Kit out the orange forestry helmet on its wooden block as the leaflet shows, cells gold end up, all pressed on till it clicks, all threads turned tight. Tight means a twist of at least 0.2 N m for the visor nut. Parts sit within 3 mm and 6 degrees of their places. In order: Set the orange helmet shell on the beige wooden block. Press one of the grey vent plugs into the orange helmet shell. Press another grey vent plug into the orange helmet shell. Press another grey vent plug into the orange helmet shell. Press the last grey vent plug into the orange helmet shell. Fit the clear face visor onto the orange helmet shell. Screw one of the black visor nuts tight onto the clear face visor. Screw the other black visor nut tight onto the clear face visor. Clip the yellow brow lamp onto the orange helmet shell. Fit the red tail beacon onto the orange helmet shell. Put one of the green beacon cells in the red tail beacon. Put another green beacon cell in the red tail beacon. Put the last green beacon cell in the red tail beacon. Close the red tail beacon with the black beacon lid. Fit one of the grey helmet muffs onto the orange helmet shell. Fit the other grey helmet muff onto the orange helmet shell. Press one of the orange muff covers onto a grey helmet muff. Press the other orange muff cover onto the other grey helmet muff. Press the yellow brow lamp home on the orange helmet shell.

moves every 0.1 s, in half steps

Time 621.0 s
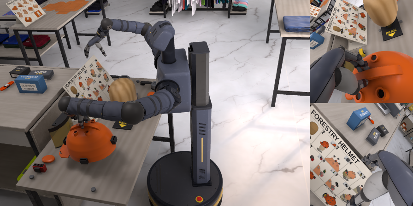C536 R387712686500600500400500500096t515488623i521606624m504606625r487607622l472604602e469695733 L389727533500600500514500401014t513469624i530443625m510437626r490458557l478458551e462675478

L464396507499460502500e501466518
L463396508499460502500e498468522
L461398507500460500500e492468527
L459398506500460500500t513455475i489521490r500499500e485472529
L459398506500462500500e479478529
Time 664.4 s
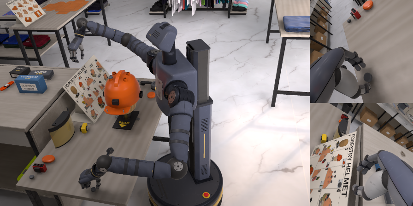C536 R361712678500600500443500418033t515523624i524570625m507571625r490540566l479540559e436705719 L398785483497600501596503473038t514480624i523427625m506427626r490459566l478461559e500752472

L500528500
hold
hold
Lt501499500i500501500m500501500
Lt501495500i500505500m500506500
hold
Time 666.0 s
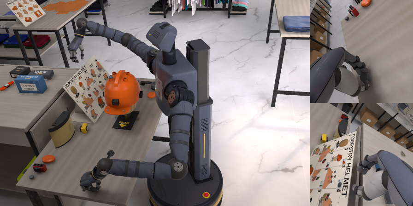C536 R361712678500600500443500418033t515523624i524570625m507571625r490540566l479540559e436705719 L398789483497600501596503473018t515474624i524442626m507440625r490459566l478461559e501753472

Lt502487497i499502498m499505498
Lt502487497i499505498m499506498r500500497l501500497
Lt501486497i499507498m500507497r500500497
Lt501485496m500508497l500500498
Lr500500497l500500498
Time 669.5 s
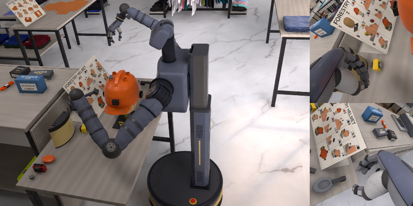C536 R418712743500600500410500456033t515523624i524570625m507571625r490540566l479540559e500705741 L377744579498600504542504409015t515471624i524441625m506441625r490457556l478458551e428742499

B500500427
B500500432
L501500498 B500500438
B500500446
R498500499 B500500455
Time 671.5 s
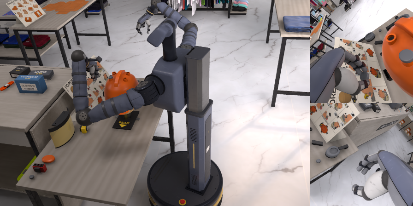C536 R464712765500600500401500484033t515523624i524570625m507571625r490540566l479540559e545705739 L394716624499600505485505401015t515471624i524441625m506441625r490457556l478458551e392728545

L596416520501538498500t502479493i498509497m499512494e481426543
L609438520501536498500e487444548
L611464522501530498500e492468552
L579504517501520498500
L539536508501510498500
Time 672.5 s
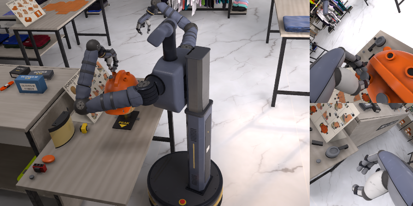C536 R464712765500600500401500484033t515523624i524570625m507571625r490540566l479540559e545705739 L422708629501600506456506411015t516471624i523441625m506441625r490457556l478458551e389719557

hold
L499504502t500484495m500510495
L499506502
L500504503499500502500
L500502500
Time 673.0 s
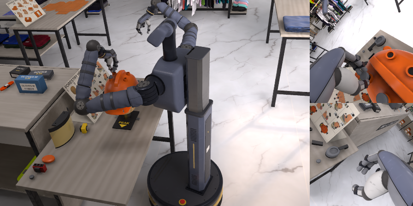C536 R464712765500600500401500484033t515523624i524570625m507571625r490540566l479540559e545705739 L422709630501600506456505411015t515471624i523441625m506441625r490457556l478458551e389719557

L500506500
L500512500
L500512500498500499500
L498510499497500498500t500483495i499507498
L497508500495500496500t501480494i499509497m499512494
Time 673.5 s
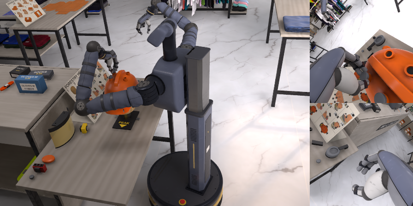C536 R464712765500600500401500484033t515523624i524570625m507571625r490540566l479540559e545705739 L422710630502600505456505410015t515471624i523441625m506440625r490457556l478458551e389720556

L497510500495500496500t501478493m499513494
L497512500498500496500t502477492i498510496m499514493
L497514500498500496500
L497516500497500495500m500513494
L496518502493500492500
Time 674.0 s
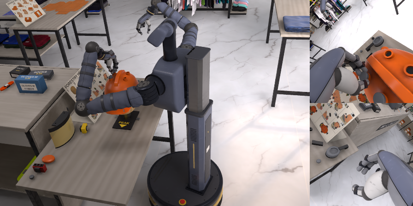C536 R464712765500600500401500484033t515523624i524570625m507571625r490540566l479540559e545705739 L422711630505600503456505410014t515471624i523442625m505441624r490457556l478458551e389721556

L495516503492500488500
L496512502492500488500
L498512499499500502500
L502512497508500516500
L504512495511500522500
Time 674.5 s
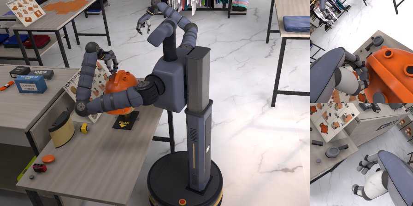C536 R464712765500600500401500484033t515523624i524570625m507571625r490540566l479540559e545705739 L422712630503600503456504410014t515471624i523442625m506442624r490457556l478458551e389722557

L504512495509500517500
L501514498500500503500
L497516500493500489500
L497510500492502488500
L498502499t503476492m500510497
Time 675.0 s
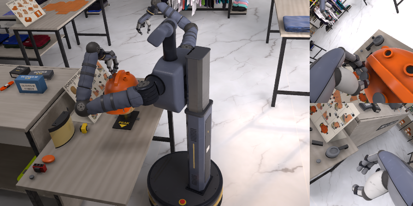C536 R464712765500600500401500484033t515523624i524570625m507571625r490540566l479540559e545705739 L422712630504600503455504411014t515471624i523442625m506441624r490457556l478458551e389722556

L500498497502500501500
L502496497505500504500
Lt502477492i498510496m500511495
Lt501484495i499507497m500509496
hold
Lt500484495
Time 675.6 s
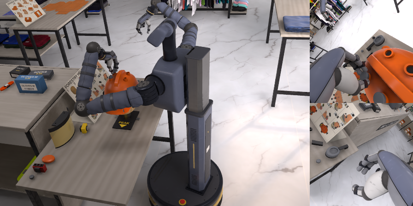C536 R464712765500600500401500484033t515523624i524570625m507571625r490540566l479540559e545705739 L422711630502600505455505411015t516471624i524442625m506441625r490457556l478458551e389721556

Lt500488497i499506498m499507497
Lt500496499i499502499m500502499
Lt500501500i500499500m500499500
Lt500502500i500498500m500498500
Lt500503500i500497500m500497500
Lt500504500i500496500m500496500
Lt500506500i500491500m500490500r500500503l500502504
Lt500503500m500492500r500501504l500501503
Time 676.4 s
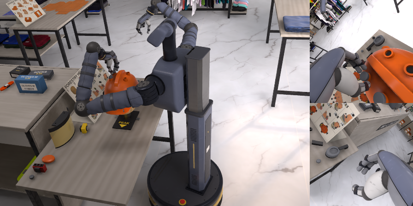C536 R464712765500600500401500484033t515523624i524570625m507571625r490540566l479540559e545705739 L422711630502600505455505411030t516477624i524433625m506432625r490458558l478459553e389721556

Li500494500r500502507l501502506
Lr500501504l501500503
L498496499r500499504l500500503
L498482499r500500502l500500502
L500468497t499500500r500500502
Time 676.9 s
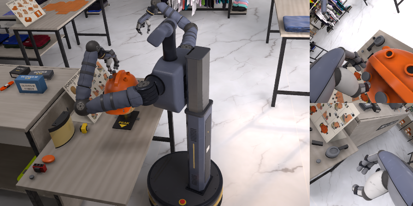C536 R464712765500600500401500484033t515523624i524570625m507571625r490540566l479540559e545705739 L421709630502600505455505411034t516478624i524429625m506429625r490459564l478460558e389720556

L501460498
L501460498r500501501l501500501
L500476497r500501501
hold
L500500500r500500501
Ll500501500
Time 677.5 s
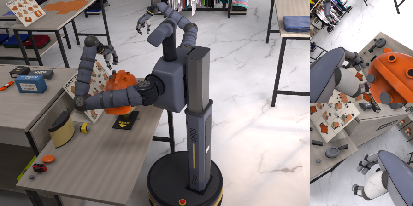C536 R464712765500600500401500484033t515523624i524570625m507571625r490540566l479540559e545705739 L421702629502600505455505411034t515478624i524429625m506429625r490460566l479460559e388715559

hold
hold
L481502479500494500500t500502500i500497500m500498500
L460504458500490500500
L436506433500482500500m500498500e511506412
L416510415500476500500e524498381
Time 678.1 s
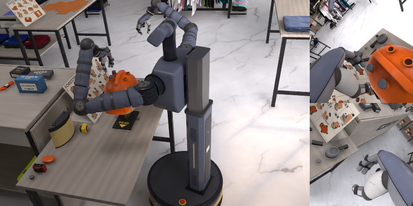C536 R464712765500600500401500484033t515523624i524570625m507571625r490540566l479540559e545705739 L413703621502600505463505407038t515479624i524427625m506427625r490460566l478461559e389716548

L411514406500470500500
L413520407501466498500
L413530410501462498500
L415538411500460500500
L417544411498458499500
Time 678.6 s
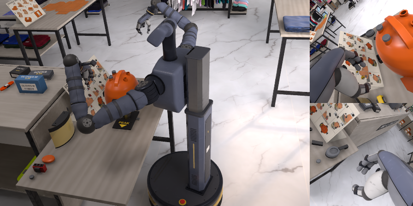C536 R464712765500600500401500484033t515523624i524570625m507571625r490540566l479540559e545705739 L391709599501600506491507401038t515480624i524426625m506427625r490460566l478461559e402719517

L420550411500456497500
L422554412501456498500
L422556415500454500500
L425560417498454499500
L425562417498452499500
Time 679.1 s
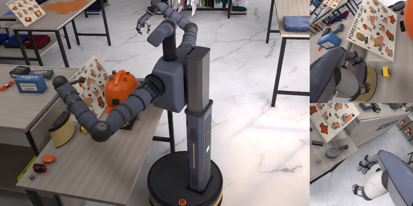C536 R464712765500600500401500484033t515523624i524570625m507571625r490540566l479540559e545704739 L368725573501600507536506407038t515480624i524426625m506427625r490460566l478461559e424709494

L425564417497452500500e554438471
L425566417497452500500
L426568416498454499500
L428568417498454499500
L430570418497456500500
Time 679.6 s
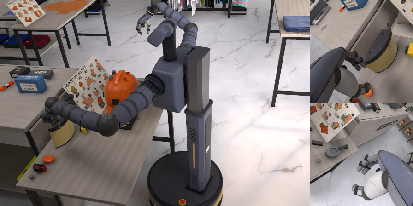C536 R464712765500600500401500484033t515523624i524570625m507571625r490540566l479540559e545705739 L347743550500600505573504431038t515480624i524426625m506427625r490460566l478461559e432699490

L431570417496458502500
L432572418498460503500
L432574418499462502500
L431576420497466500500
L431576420497470500500
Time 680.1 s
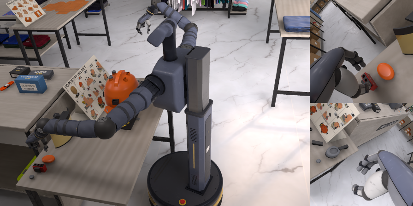C536 R464712765500600500401500484033t515523624i524570625m507571625r490540566l479540559e545705739 L330760529498600502591503459038t515480624i524426625m506427625r490460566l478461559e427706492

L433576421499478502500
L437574424499484502500
L453566447
L471552472
L487530490500500500500
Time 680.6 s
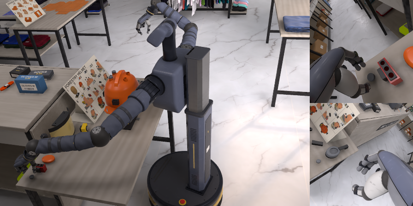C536 R463712765500600500401500484033t515523624i524570625m507571625r490540566l479540559e545705739 L314779509497600501596503473038t515480624i524426625m506427625r490460566l478461559e417723500

hold
hold
hold
L499502502
hold
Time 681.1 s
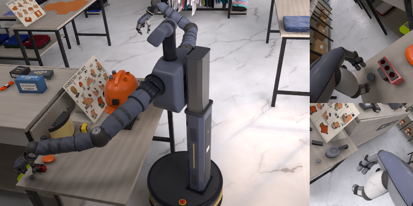C536 R464712765500600500401500484033t515523624i524570625m507571625r490540566l479540559e545705739 L314780509497600501596503473038t515480624i524426625m506427625r490460566l478461559e417724501

L499510502
L499526504
L498540506
L496542505
L497528500
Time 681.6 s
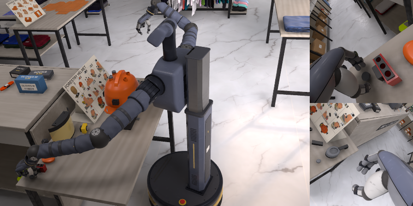C536 R464712765500600500401500484033t515523624i524570625m507571625r490540566l479540559e545705739 L313787509497600501596503473038t515480624i524426625m506427625r490460566l478461559e416728503

L500512500
hold
hold
Lt500494500i500504500m500505500
hold
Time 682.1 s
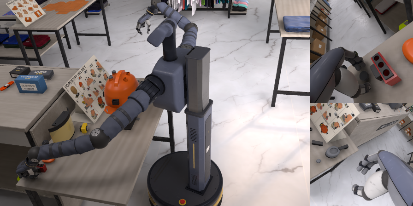C536 R464712765500600500401500484033t515523624i524570625m507571625r490540566l479540559e545705739 L313789509497600501596503473036t515479624i524427625m506428625r490460566l478461559e415728503

Lm500505500
Lt500496500i500504500m500505500
Lt500496500m500505500
Lt500496500i500504500m500505500
Lt500496500i500504500m500505500
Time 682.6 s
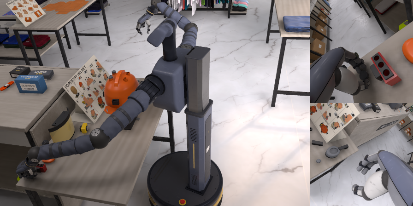C536 R464712765500600500401500484033t515523624i524570625m507571625r490540566l479540559e545705739 L313789509497600501596503473021t515471624i524433625m506436625r490460566l478461559e415728503

Lt500496500m500505500
Lt500501500i500504501m500500499
Li500504500m500499499
Li499505500
Li499506500
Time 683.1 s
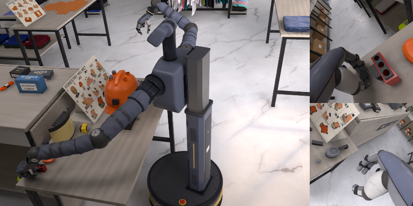C536 R464712765500600500401500484033t515523624i524570625m507571625r490540566l479540559e545705739 L313789509497600501596503473020t515472625i524439625m506436625r490460566l478461559e415728503

Lt500494499i499502500m500501500
Lt501488497i499503498m500504499r500500498l501499498
Lt501487497r500500497
Li499505498m500504498l501499497
Lt502488497i499507498m499506498r500500497
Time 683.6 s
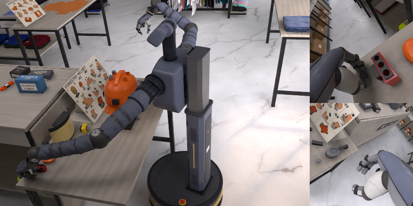C536 R464712765500600500401500484033t515523624i524570625m507571625r490540566l479540559e545705739 L313789509497600501596503473016t515469624i524439625m507437625r490460564l479460557e415728503

Lt502486496i499508497m499507497r500500497l500500498
Lr500500497l500500498
Lt501485496i499508498r500500497l500500498
Lm500506498l500499498
Lr500499497l500499498
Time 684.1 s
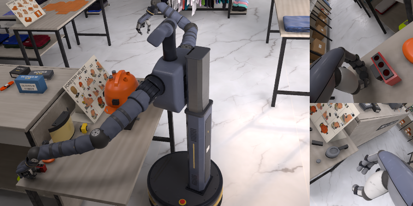C536 R464712765500600500401500484033t515523624i524570625m507571625r490540566l479540559e545705739 L313789509497600501596503473015t515469624i524440626m506438625r490460560l479460554e415728503

hold
L499500502i498508497r500499498l500499498
hold
hold
Lr500499499
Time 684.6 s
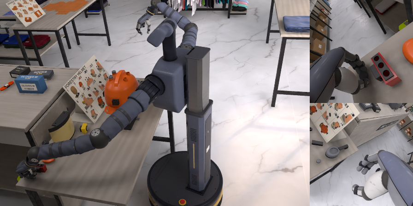C536 R464712765500600500401500484033t515523624i524570625m507571625r490540566l479540559e545705739 L313789510497600501596503473015t514469624i524440625m506438625r490459557l478458551e415728503

hold
L500496500
L500474500
L502446501502504501500
L505410504500512503500
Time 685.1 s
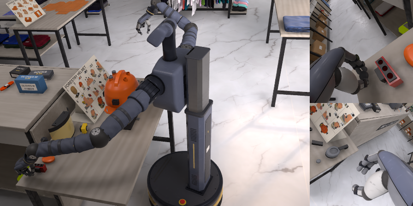C536 R464712765500600500401500484033t515523624i524570625m507571625r490540566l479540559e545705739 L313781510497600501596504471015t514469624i524440625m506438625r490458556l478458551e416726502

L513388510500522500500
L526380518500528500500t502485495i499509497m500507497r499499499
L539384528500532500500t502482494i499510497m500508497
L556396539500536500500t502480493i498511496m500509496
L570412551501540498500t502480493m500510496
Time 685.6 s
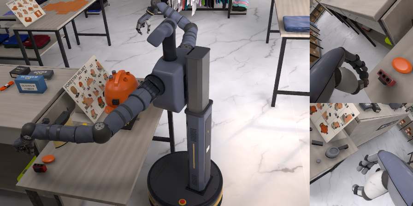C536 R464712765500600500401500484033t515523624i524570625m507571625r490540566l479540559e545705739 L321753516496600501585504448015t514468624i524440625m506438625r489457556l478458551e421714496

L584432562501542498500
L592448568501544498500m499510496e551436472
L596458572501546498500
L597462575501548498500
L595464576501550498500
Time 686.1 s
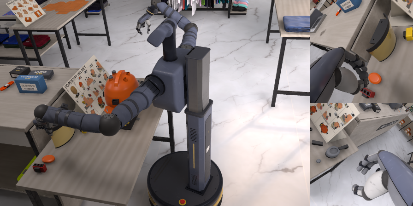C536 R464712765500600500401500484033t515523624i524570625m507571625r490540566l479540559e545705739 L349738536497600502553503415015t514468624i524440625m506438625r489457556l478458551e434698489

L594462578501552498500
L593458576501552498500
L591458578502552497500
L590456580502552497500
L588454578501554498500
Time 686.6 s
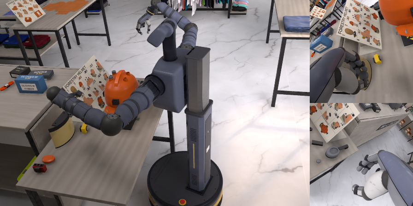C536 R464712765500600500401500484033t515523624i524570625m507571625r490540566l479540559e545705739 L374726557498600503507503400015t514468624i524440625m506438625r489457556l478458551e436697488

L587454580501552498500
L589454581501552498500
L589454581500552497500
L587456580500550497500
L587456580501546498500
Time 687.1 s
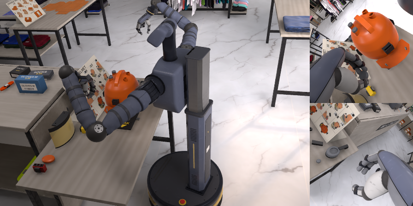C536 R464712765500600500401500484033t515523624i524570625m507571625r490540566l479540559e545705739 L395715576500600503465503407015t514468624i524440625m506438625r489457556l478458551e415716500

L590454580501546498500e405528609
L593456579500544497500e416502615
L593458579500542497500e428488616
L593460579501538498500
L593466579501534498500
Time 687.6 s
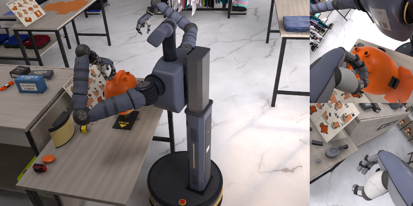C536 R464712765500600500401500484033t515523624i524570625m507571625r490540566l479540559e545705739 L420703597501600503431503428015t514468624i524440625m506438625r489457556l478458551e394716532

L594484578501532498500
L588506573501528498500
L557532548501518498500
L525546520501508498500
L505534504502504497500
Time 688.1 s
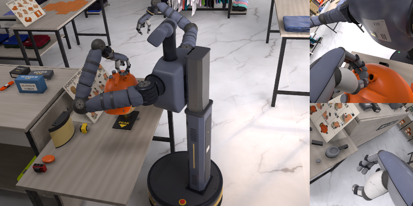C536 R464712765500600500401500484033t515523624i524570625m507571625r490540566l479540559e545705739 L439707612502600502417502444015t514468624i524440625m506438625r489457556l478458551e389715553

Lt502486496i499508498m500506498
hold
L502500501i499508497
Lm500507497
L502504494
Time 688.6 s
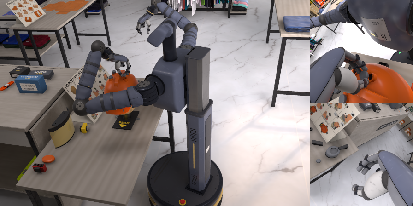C536 R464712765500600500401500484033t515523624i524570625m507571625r490540566l479540559e545705739 L439708612503600503417504445015t514469624i524440625m506438625r489457556l478458551e389717552

L503506490
hold
hold
L500500500
hold
hold
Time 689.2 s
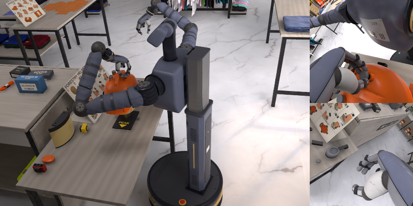C536 R464712765500600500401500484033t515523624i524570625m507571625r490540566l479540559e545705739 L439709611503600503417504444015t514469624i524440625m506438625r489457556l478458551e389718551

hold
L501500498
hold
L501500498
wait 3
L498500499502500501500t502484495i498509497m500508497
hold
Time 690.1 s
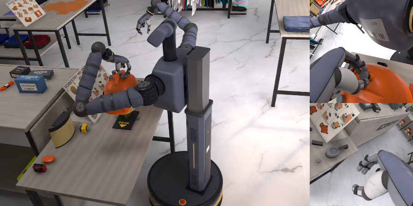C536 R464712765500600500401500484033t515523624i524570625m507571625r490540566l479540559e545705739 L439709611502600503417504444015t514469624i524440625m506438625r489457556l478458551e389718550

hold
L500506500
L500512500
L501512498502500501500
L501508498503500502500
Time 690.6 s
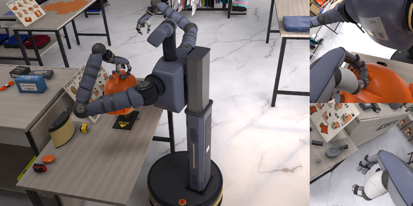C536 R464712765500600500401500484033t515523624i524570625m507571625r490540566l479540559e545705739 L439711610502600504417504444015t514469624i524440625m506438625r489457556l478458551e389719549

L501508498503500502500t503481494i498510497m500509496
L501508498502500504500t503479493i497511496m499510496
L501510498502500504500t503477491i497512495m499511495
L500514500
L500516500503500502500i498512496m500510496
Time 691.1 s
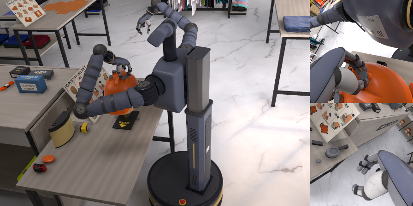C536 R464712765500600500401500484033t515523624i524570625m507571625r490540566l479540559e545705739 L440712610499600507417503445014t515469624i523441625m505439623r489457556l478458551e390719548

L500516500506500505500m500509497
L500516500510500510500
L501514498510500510500
L497512500498500499500
L493512505484500488500
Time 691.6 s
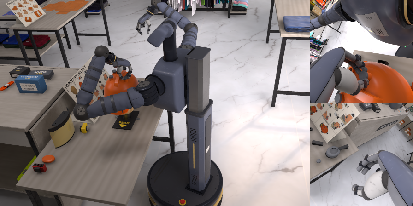C536 R464712765500600500401500484033t515523624i524570625m507571625r490540566l479540559e545705739 L440712610497599511417503445014t514469624i524441625m506439623r489457556l478458551e390720546

L493512509478500485500
L492512507482500488500
L496514502496500499500
L498516499508500509500
L498510499
